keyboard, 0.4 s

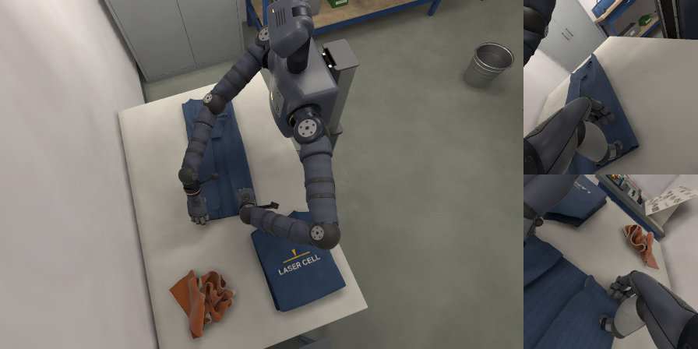R -292 1290 440, -2 100 7, 22 7 -97, 40, tips 15 22 124, 21 76 125, 4 78 125, -13 75 121, -28 77 109. L -98 1277 480, -2 100 7, 22 7 -97, 41, tips 15 -21 124, 21 -76 125, 4 -78 125, -13 -78 122, -28 -80 109. Base. Camera 2113, -3 90 43, 100 4 0

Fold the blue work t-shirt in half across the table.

R> w4 x5 thumb 0 4 1 index 0 -5 0 middle 0 -4 0 ring 0 -5 0 little 0 -4 0 L> a1 r1 w4 x6 thumb 0 -5 0 index 0 5 0 middle 0 4 0 ring 0 6 0 little 0 7 0
